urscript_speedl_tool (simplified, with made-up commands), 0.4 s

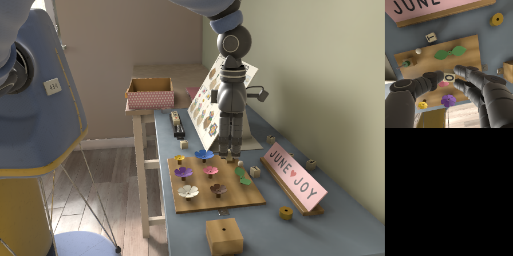R 96 326 660, 1 100 -1, -13 -1 -99, 18, tips 0 -20 176, 15 19 178, -15 20 178. Camera 1235, 0 38 93, 100 0 0

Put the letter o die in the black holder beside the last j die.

speedl(in_tool([-0.139, -0.244, -0.001, 0.00, -0.01, 0.84]), a=5)
rq_move(250)
set_thumb([0.000, 0.000, 0.000])
set_index([0.000, 0.000, 0.000])
set_middle([0.000, 0.000, 0.000])
